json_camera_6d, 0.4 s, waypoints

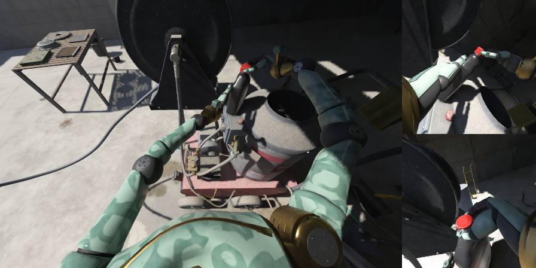R 181 -263 532, -80 2 59, 37 -76 54, 34, tips 13 15 104, 18 61 105, 4 62 105. L 154 -131 524, 99 -5 11, 11 77 -63, 26, tips 47 -87 62, 22 -121 81, 4 -130 85. Head -14 54. Camera 1341, 0 -58 -82
{"right": {"position": [0.181, -0.263, 0.532], "rotation": [-0.462, -0.655, -0.598, 0.374, -0.755, 0.538], "gripper": 0.034, "thumb": [0.013, 0.015, 0.104], "index": [0.018, 0.061, 0.105], "middle": [0.004, 0.062, 0.105]}, "left": {"position": [0.154, -0.131, 0.524], "rotation": [0.052, -0.639, -0.768, 0.111, 0.768, -0.631], "gripper": 0.026, "thumb": [0.047, -0.087, 0.062], "index": [0.022, -0.121, 0.081], "middle": [0.004, -0.130, 0.085]}, "head": [-0.249, 0.950]}

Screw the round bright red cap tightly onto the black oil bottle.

{"right": {"position": [0.179, -0.258, 0.530], "rotation": [-0.366, -0.783, -0.502, 0.677, -0.595, 0.434], "gripper": 0.019, "thumb": [0.014, 0.032, 0.101], "index": [0.017, 0.051, 0.103], "middle": [0.004, 0.055, 0.104]}, "left": {"position": [0.156, -0.131, 0.523], "rotation": [0.051, -0.645, -0.762, 0.120, 0.762, -0.637], "gripper": 0.026, "thumb": [0.048, -0.087, 0.063], "index": [0.022, -0.122, 0.081], "middle": [0.004, -0.130, 0.085]}, "head": [-0.249, 0.950]}
